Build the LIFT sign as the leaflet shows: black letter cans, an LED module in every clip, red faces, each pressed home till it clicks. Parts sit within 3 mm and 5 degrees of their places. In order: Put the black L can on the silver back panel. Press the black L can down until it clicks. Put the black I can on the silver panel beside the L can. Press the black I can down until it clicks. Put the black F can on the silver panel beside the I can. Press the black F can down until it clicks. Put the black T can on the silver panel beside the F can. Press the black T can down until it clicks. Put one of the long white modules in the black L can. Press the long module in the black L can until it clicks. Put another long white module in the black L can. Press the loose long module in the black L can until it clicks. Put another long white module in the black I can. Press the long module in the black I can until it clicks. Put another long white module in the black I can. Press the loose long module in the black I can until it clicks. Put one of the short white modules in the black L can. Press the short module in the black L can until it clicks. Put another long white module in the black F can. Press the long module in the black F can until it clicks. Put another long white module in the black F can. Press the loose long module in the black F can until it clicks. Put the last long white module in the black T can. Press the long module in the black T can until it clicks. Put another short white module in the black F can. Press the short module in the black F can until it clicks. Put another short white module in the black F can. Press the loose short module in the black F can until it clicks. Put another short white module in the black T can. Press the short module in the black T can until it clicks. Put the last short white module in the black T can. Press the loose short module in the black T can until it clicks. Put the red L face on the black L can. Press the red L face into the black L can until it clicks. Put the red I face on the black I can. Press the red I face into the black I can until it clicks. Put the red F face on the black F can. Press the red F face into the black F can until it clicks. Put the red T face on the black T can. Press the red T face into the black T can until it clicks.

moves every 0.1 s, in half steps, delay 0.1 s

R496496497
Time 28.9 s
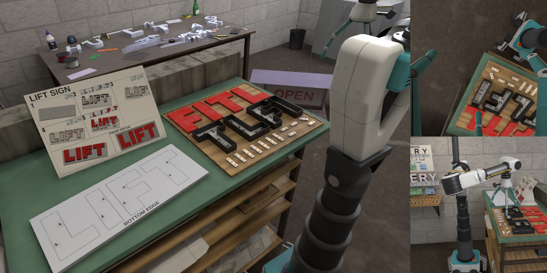C537 R631599499500600500414500449175t500404700i583548700m417548700e710542461

hold
R499496498500496500500
R502496499500492500500
R506496499501486497500
R508496498501478497500
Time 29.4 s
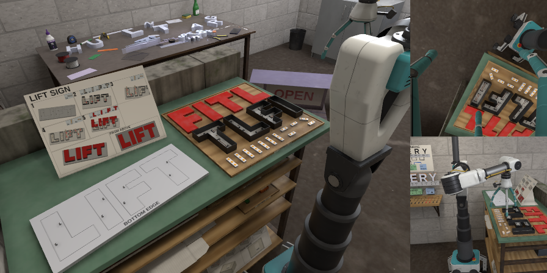C537 R632599499500600500416500445175t500404700i583548700m417548700e710541460

R513496500501472497500
R518494500501466497500e512476474
R522494500501460497500
R525494501500454496500
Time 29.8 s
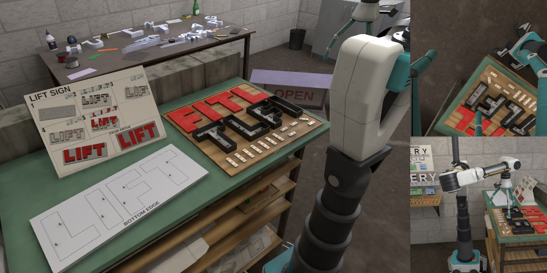C537 R635598499502600501428502430175t500404700i583548700m417548700e711538457

R530494501500448496500
R533494499500444496500e512474465
R538492500500442496500
R541494498498438496500
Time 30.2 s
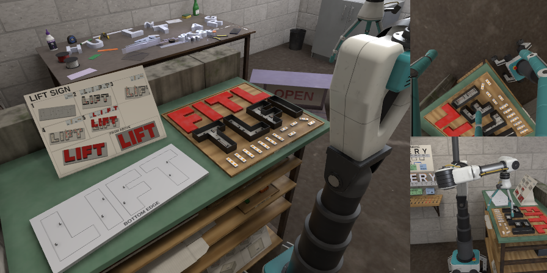C537 R641598500504600501454503411175t500404700i583548700m417548700e713534452

R543494497497434495500e516474455
R545494496496432495500e517474452
R547496495496430497500e516480450
R550496493496430497500e516478446
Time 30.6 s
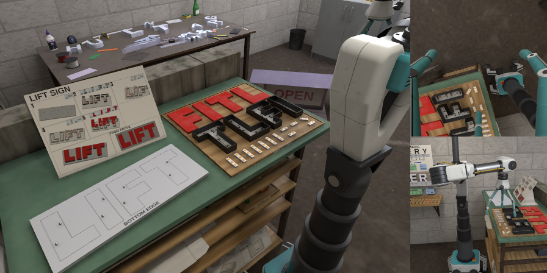C537 R649597500506600501493501400175t500404700i583548700m417548700e716530445

R551498491496430497500e518486445
R552498488495430498500e516488446
R549498487496430500500e515490444
R548500485496432500500e516492441
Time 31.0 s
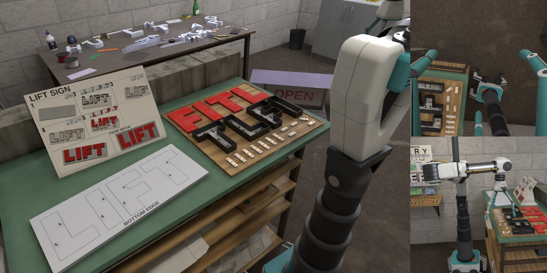C537 R659598499506600501534499406175t500404700i583548700m417548700e718528437

R548502484496434502500e512494443
R545504483496436502500e511496446
R543504483496438502500e510498448
R540504483497442504500e509502451
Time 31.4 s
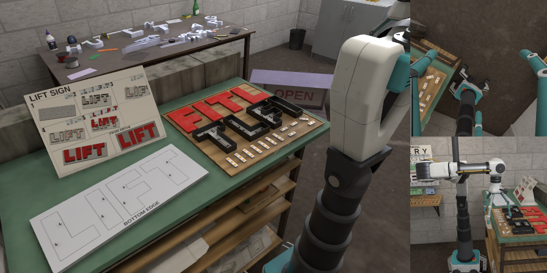C537 R667598496504600501567498426175t500404700i583548700m417548700e720527427

R538506482497448504500e509504454
R534506483497452504500e508506458
R530506483499456503500e506506462
R524504486499460503500e505508469
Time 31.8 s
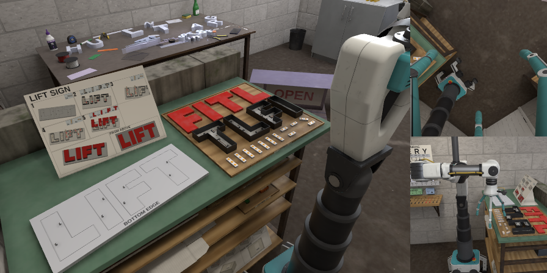C537 R673600494502600500586498449175t500404700i583548700m417548700e722528420

R520504486499466503500
R514504489499474503500
R512504492501480502500
R508502494501486502500
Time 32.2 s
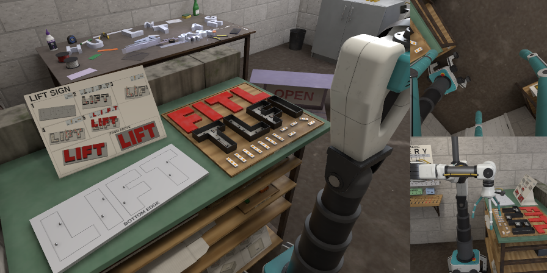C537 R676601492500600500594500465175t500404700i583548700m417548700e722529415

R505500496500490500500
hold
hold
hold
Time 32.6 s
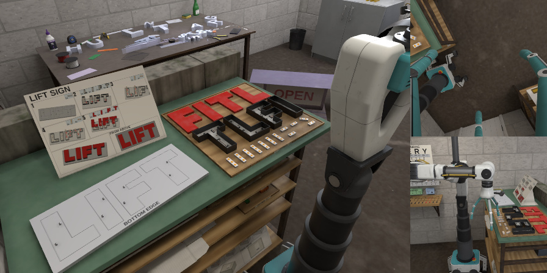C537 R677601492500600500595500469175t500404700i583548700m417548700e722529414

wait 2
R495496498
R494494496
hold
R496496497
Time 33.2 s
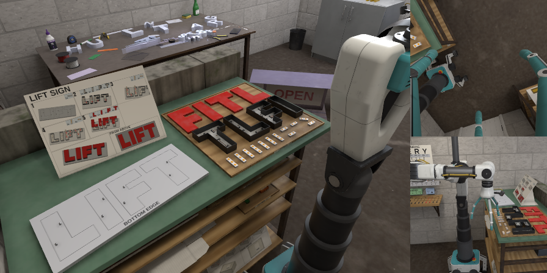C537 R677601491500600500595500469175t500404700i583548700m417548700e722529415

hold
hold
B500502502
B500508511
B501515521
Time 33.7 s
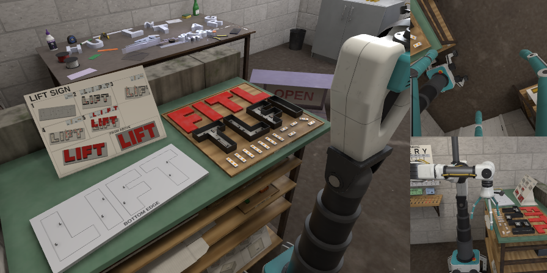C537 R676601492500600500595500470175t500404700i583548700m417548700e721529416

B501517522
B501510512
B500503504
B500500502
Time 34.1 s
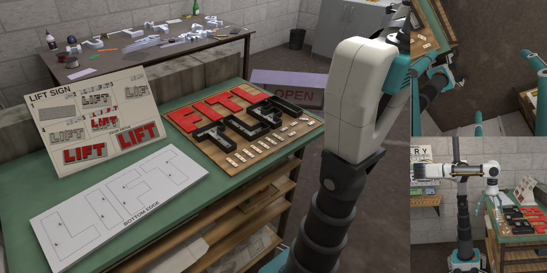C537 R664600492501600500597499474175t500404700i583548700m417548700e715529419

B500501503
B500502504
B500504506
B500506507
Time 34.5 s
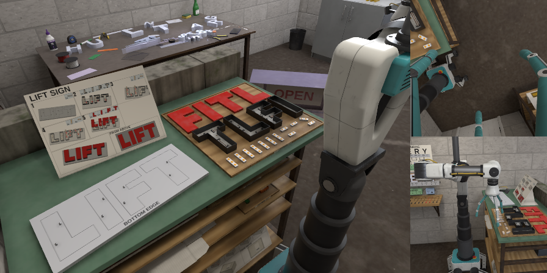C537 R665601494500600500597500475175t500404700i583548700m417548700e714529420

B501507508
B501508509
B501508510
B500508511
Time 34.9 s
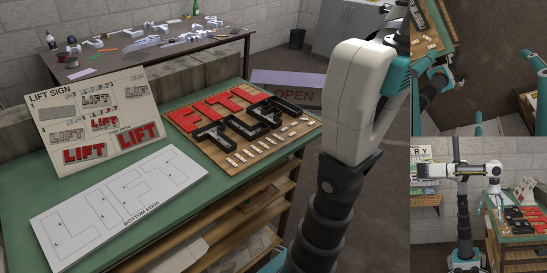C537 R659601494500600500597500478175t500404700i583548700m417548700e710529422

B500509512
B500510513
B501510514
B501510515
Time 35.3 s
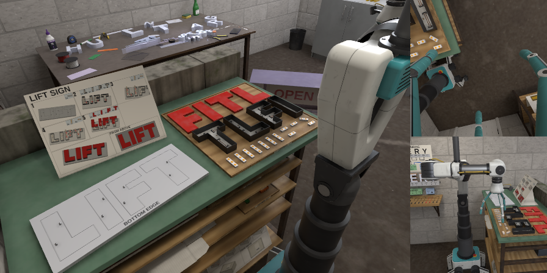C537 R651601494500600500598500481175t500404700i583548700m417548700e705529424

B501511515
B500511515
B500511515
B501511515
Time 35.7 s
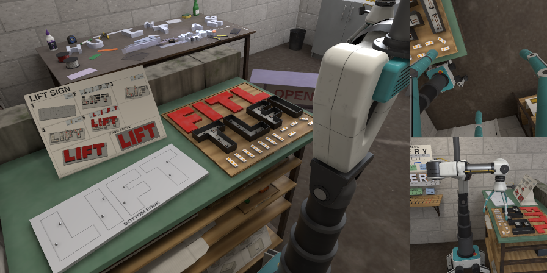C537 R642601495500600500599500485175t500404700i583548700m417548700e699529427

B501511515
B501511515
B500511515
B500511514
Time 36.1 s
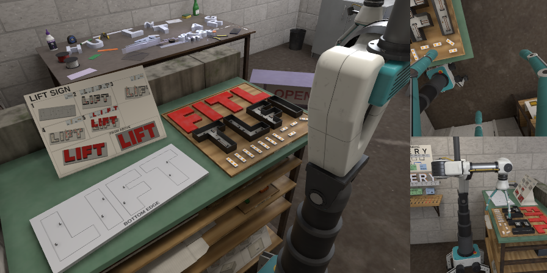C537 R633601495500600500599500490175t500404700i583548700m417548700e693529430

B500511514
B501510514
B501509513
B501509512
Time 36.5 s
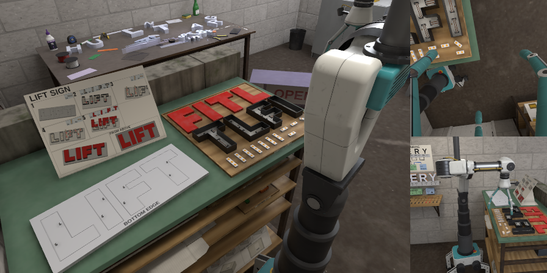C537 R624601495500600500600500494175t500404700i583548700m417548700e687529432

B500508511
B500507510
B500507509
B501506508
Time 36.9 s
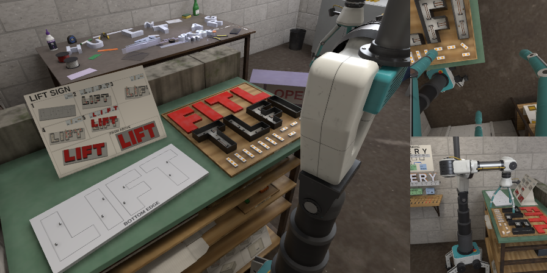C537 R618601494500600500600500497175t500404700i583548700m417548700e682529433

B501505507
B500504505
B500503504
B500502503
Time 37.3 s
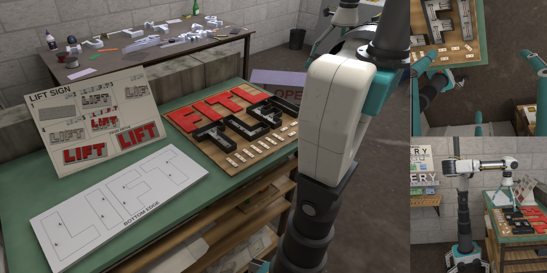C537 R614601494500600500600500499175t500404700i583548700m417548700e680529434

hold
hold
hold
hold
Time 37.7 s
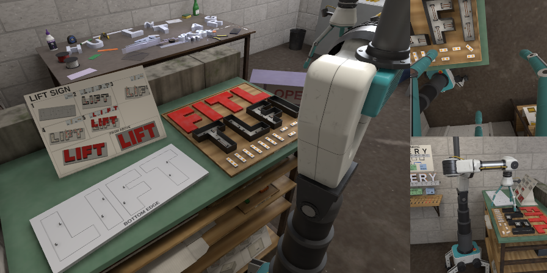C537 R613601494500600500600500499175t500404700i583548700m417548700e680529434

hold
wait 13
R489498496t500503500i498499500m502499500
R478498491500498500500t500508500i493496500m507496500
R457498485500494500500t500512500i490494500m510494500
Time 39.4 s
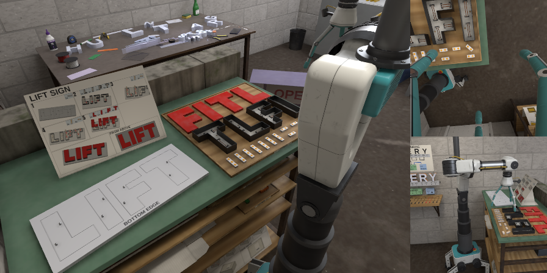C537 R613601494500600500600500499175t500406700i582547700m418547700e679529435

R435498481500490500500t500511500i490494500m510494500
R409498473500486500500t500511500i491495500m509495500
R388498466500484500500t500511500i490495500m510495500
R374498461500482500500t500511500i491495500m509495500
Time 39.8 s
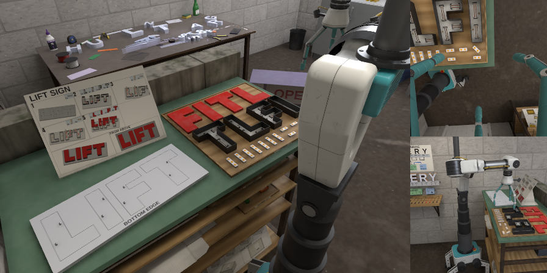C537 R601601490500600500600500505145t500421700i569540700m431540700e675530445

R369498459500482500500t500511500i491494500m509494500e438548615
R367498460500482500500t500511500i491494500m509494500
R366502458500482500500t500511500i490494500m510494500
R366510458498482501500t500511500i490495500m510495500
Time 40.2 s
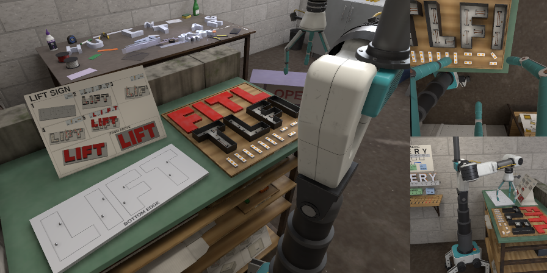C537 R579601484501600500599499516116t500436700i557532700m443532700e662540467

R369522459498482501500t500511500i490495500m510495500
R376540460500482500500t500511500i490494500m510494500
R386560462501484502500t500512500i490494500m510494500
R400580464501486502500t500501500i498499500m501499500
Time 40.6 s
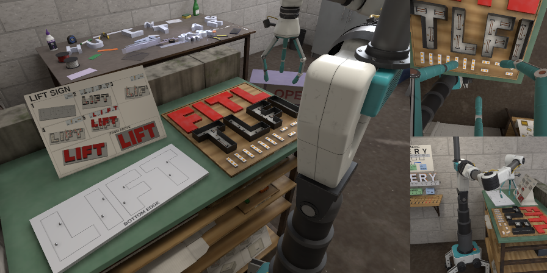C537 R557606477501600500596499526088t500451700i544525700m456525700e639556485

R414596470501488502500t500512498i486492498m514492498e430556530
R432612475500490500500t500503500i498499500m502499500e451550517
R448622481t500501500i498499500m502499500e468544507
R463626484501496502500t500497501i503502501m497502501
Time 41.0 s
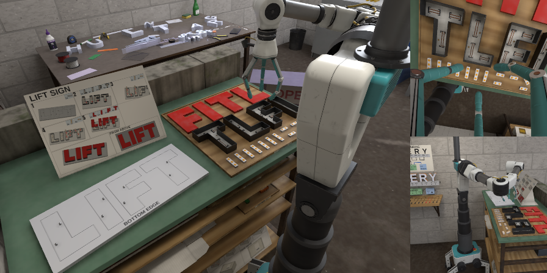C537 R543623473501600500594499533069t500459699i535520699m465520699e626567490

R477622489501496502500
R486608494
R493592495
R496564495
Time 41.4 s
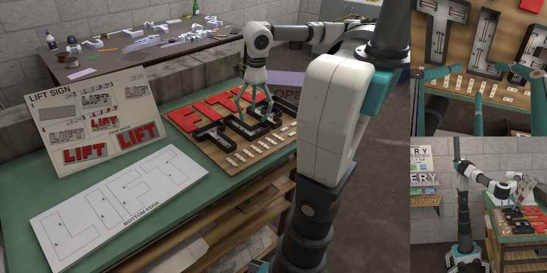C537 R538644471501600500594499535073t500457700i537522700m463522700e624574489

R500542496
R500520496
hold
hold
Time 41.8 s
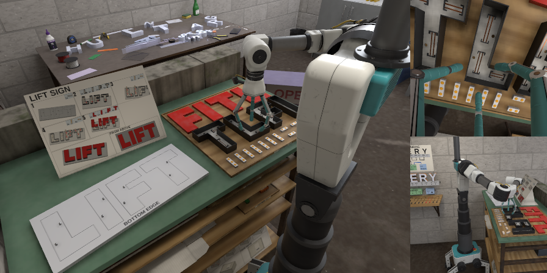C537 R538652471500600500594500535073t500457700i537522700m463522700e624575489

hold
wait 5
R501504497
R502514499
R502524499
